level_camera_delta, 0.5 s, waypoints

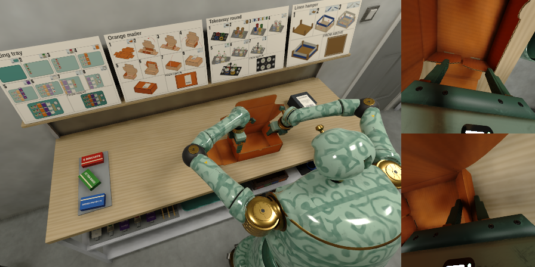R 387 955 740, -20 95 26, 95 13 27, 29. L 174 926 649, 2 100 -2, 26 -3 -96, 85. Base. Camera 1007, 0 79 61, 100 1 0

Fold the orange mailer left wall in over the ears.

R510512502531501479490 L499513500501500501501 B500500500
